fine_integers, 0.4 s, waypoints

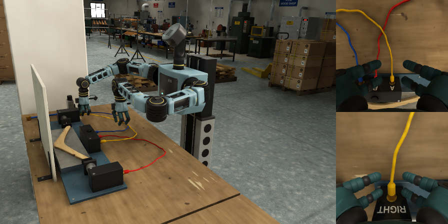R 481 -467 820, 2 1 -100, 1 100 1, 36, tips 19 -26 111, 19 26 111, -19 26 111, -19 -26 111. L 395 -13 909, 0 0 -100, 2 100 0, 37, tips 19 27 111, 19 -26 111, -19 -26 111, -19 26 111. Base. Camera 868 1249 1466, -49 -80 -34, -86 51 4
48052,-46667,82002,130,31209,101,3579,1861,-2608,11079,1857,2591,11074,-1857,2625,11072,-1857,-2613,11084,39462,-1260,90915,-292,-31400,-33,3688,1854,2666,11094,1857,-2642,11071,-1857,-2649,11077,-1857,2631,11060,0,0,0

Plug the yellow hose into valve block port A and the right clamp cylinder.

43581,-46578,89560,137,31330,66,3662,1862,-2639,11090,1857,2647,11097,-1857,2685,11096,-1857,-2669,11107,39455,-1259,90911,-292,-31394,-42,3682,1854,2791,11085,1857,-2676,11061,-1857,-2672,11067,-1857,2665,11071,10,1,0
